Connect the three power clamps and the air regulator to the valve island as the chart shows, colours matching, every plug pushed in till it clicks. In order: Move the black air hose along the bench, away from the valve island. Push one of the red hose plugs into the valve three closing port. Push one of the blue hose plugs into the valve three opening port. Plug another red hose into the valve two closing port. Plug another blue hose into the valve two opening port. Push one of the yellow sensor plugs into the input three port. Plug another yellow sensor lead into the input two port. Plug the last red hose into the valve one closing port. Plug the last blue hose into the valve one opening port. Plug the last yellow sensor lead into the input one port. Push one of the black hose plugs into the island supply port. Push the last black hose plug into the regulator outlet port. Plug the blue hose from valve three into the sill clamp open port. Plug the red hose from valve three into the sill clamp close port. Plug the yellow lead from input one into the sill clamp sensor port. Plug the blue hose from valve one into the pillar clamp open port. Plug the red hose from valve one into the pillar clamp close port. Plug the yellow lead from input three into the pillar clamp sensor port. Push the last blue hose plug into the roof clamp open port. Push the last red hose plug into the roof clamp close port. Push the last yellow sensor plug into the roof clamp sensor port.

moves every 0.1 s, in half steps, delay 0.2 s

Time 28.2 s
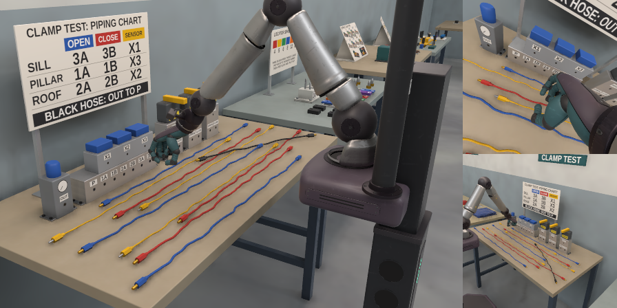C521 R447639579489597477417504556012t518528606i518566608m506544574r490540566l479539560e532520564

R413532404482492517500
R423550417487494514500
R438564432492496509500
R454568448
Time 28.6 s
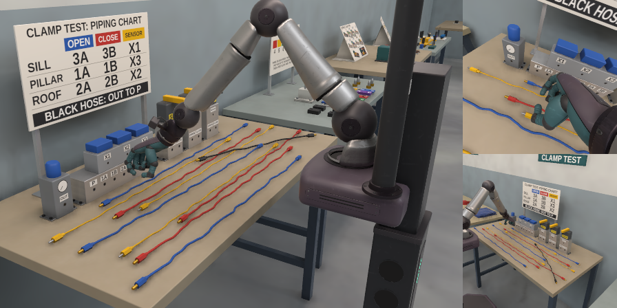C521 R433642565482593468414502552012t518528606i518566608m506544574r490540566l479539560e524527567

R468562463
R479548475
R489532485
R495516491
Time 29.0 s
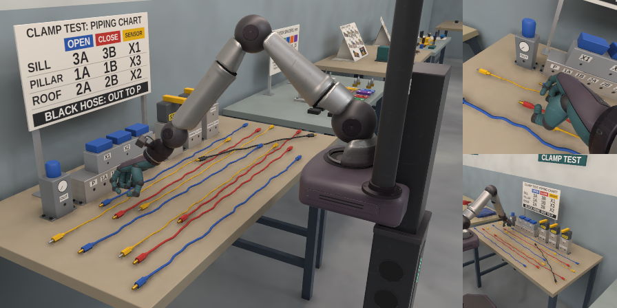C521 R424653555480591464413501550012t518528606i518566608m506544574r490540566l479539560e514537567

R499506498
hold
hold
R503498501
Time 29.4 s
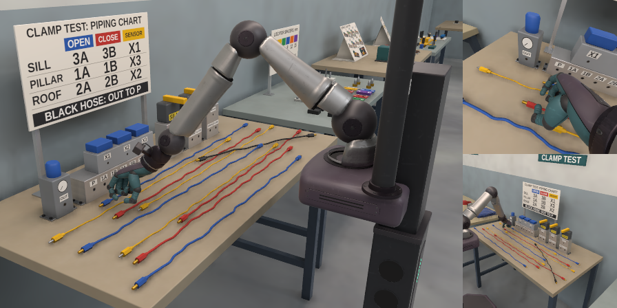C521 R422657553479591464414500550012t518528606i518566608m506544574r490540566l479539560e511541566

hold
hold
hold
hold
R504496502
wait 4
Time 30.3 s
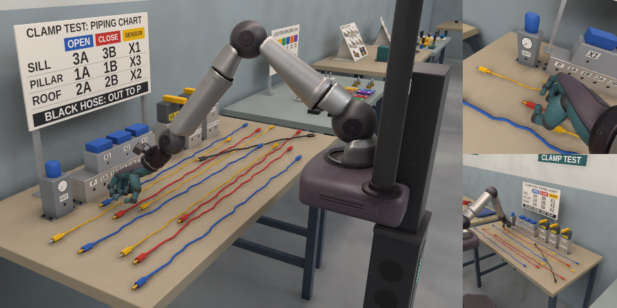C521 R422657553479591464414500550012t518528606i518566608m506544574r490540566l479539560e512541566

R502506499
R500514496
R498528492499498503500
R497538490
R497542490
R499542489
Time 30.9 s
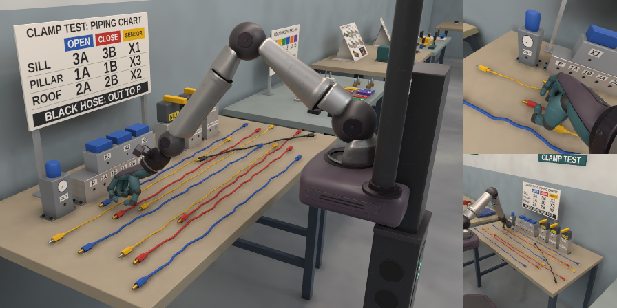C521 R422659552479591464413500550012t518528606i518566608m506544574r490540566l479539560e510543566

R500532491
R500522496500498500500
R501512497
hold
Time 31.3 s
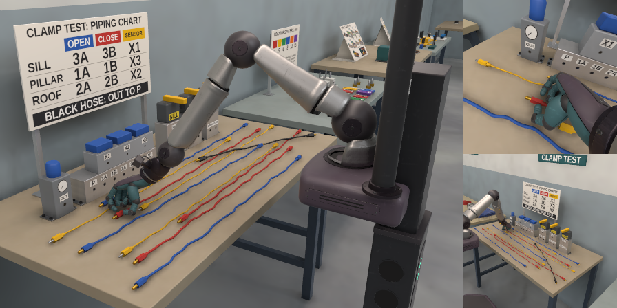C521 R421666550479591463413500549012t518528606i518566608m506544574r490540566l479539560e507548568

hold
hold
Rt499505500i500495500
hold
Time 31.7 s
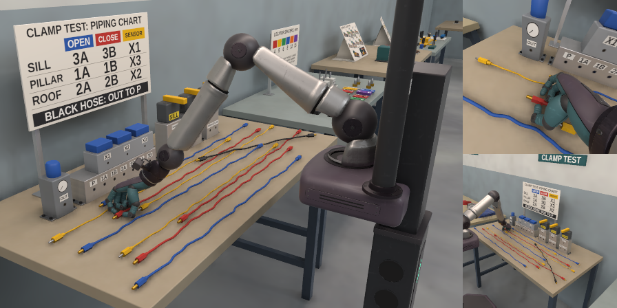C521 R421667550479591463413499549012t518528606i518566608m506544574r490540566l479539560e507550568

Ri500495500
Ri501495500
Rt500498501
Rt500500499i501497499
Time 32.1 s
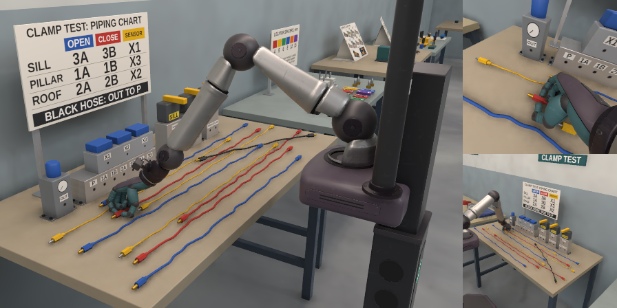C521 R420667550479591463413499549006t518532606i518561608m506544574r490540566l479539560e507550568

Rt500509496i501492495m500500498r500500498l500501498
Rt501516492i502486491m500500497r500500497l501500497
Rt501518492i503485491m500500497r500500497l501500497
Rt502518491i502484491m500500497r500500497l501501497
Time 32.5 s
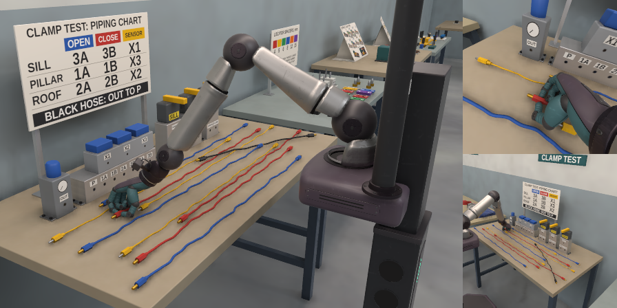C521 R420667550479591463413499549003t518533605i519558606m507544573r490540565l479539558e507550568

Rt502518491m500500497r500500497l501500497
Rm500500497r500500497l500500498
Rt502518490i503484491m500500497r500500497l500500498
hold
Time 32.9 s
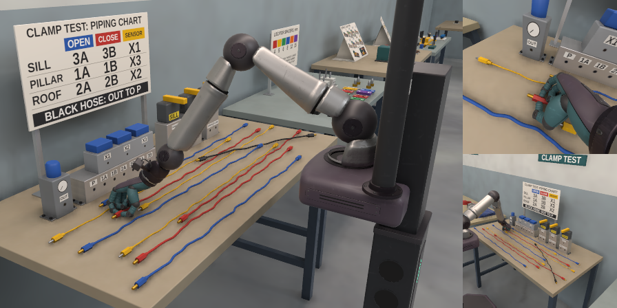C521 R421667550479591463413500549001t518534605i519557606m507544569r490540561l479539555e507550568

Rt502517490m500500497r500501498l500501498
R504494502
R504482502498502501500t502516491i503485492m500500497r499501498
R503460505497504502500m500501498r499501499l500501499
R504438507495508503500t502512494i502489495r500501499
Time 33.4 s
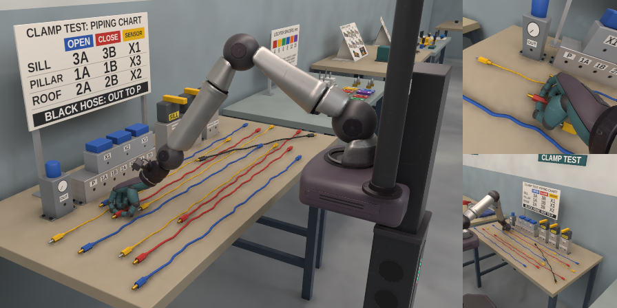C521 R421667550479591463413500549001t518534605i519558606m507544565r491541557l479540552e507550568

R508434514493518504500t501508496i501493497m500501498r500501499l500501499
R511440524493528504500t501506497i501494498m500501499r500501499l500501499
R515456531493538504500r500501499
R515468538493544504500t501507496
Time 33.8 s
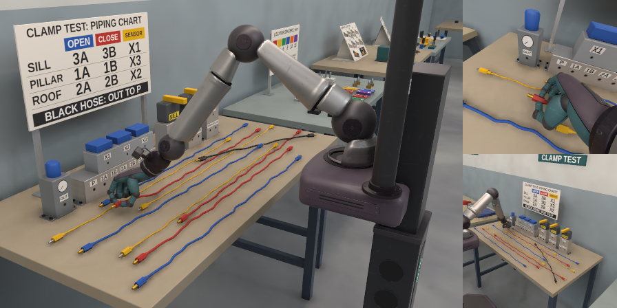C521 R421660551476589462415500553002t518534606i518558607m507545562r490542556l478541551e510544567

R516478539493546504500
R516480539493548504500
R516480539493548504500t501509495i501492496m500500501
R517480539493548504500t501508496i501493497
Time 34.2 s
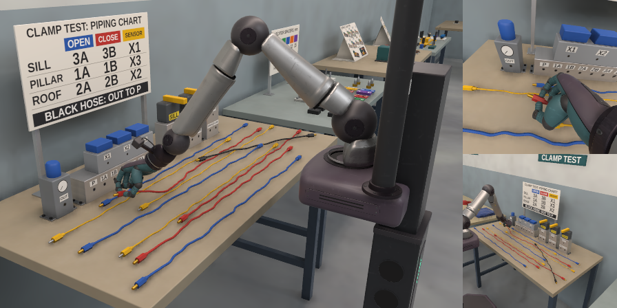C521 R423653557465587466431501573003t518534606i518558608m507546562r490543556l478542551e512537559

R517482539495548503500t501509495i502491496
R516482539495548503500t501507496i501494497e500496424
R516482539495546503500t501509495i501492496e500500424
R516482541493546504500t501510494i501490495
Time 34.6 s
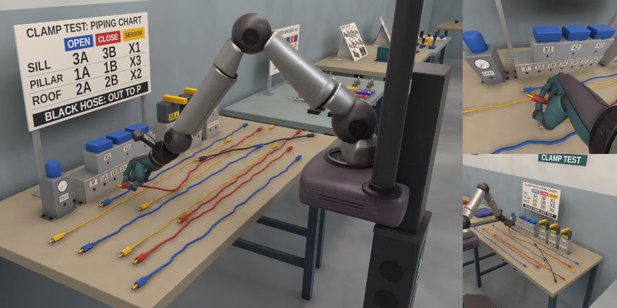C521 R424650564455585473453503588003t518534606i519558607m507546563r490543556l478542551e512535547

R518484545493546504500t501507496i501494497
R523488553494548501500t501509495i501492496
R531496570495548496500t501507496i501494497
R539504588496548493500
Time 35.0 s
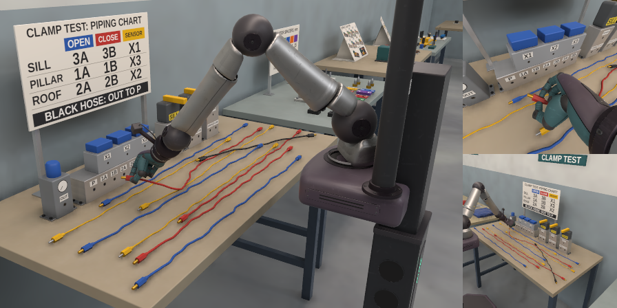C521 R426648571447583483478506597003t518534606i518558607m507546563r490543556l478542551e513534536

R546512605494548490500i501494498
R548516613496546489500t501508496i501493497
R549518619495546487500t501507496
R549518619495546487500e491520574
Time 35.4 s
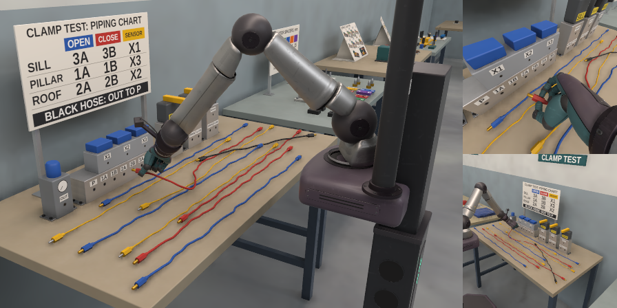C521 R431648584446584494502508600003t518534606i518558607m507546563r490543556l478542551e513534541

R548518620495546487500
R544520618495542487500
R531526611495536487500
R514530602496528489500
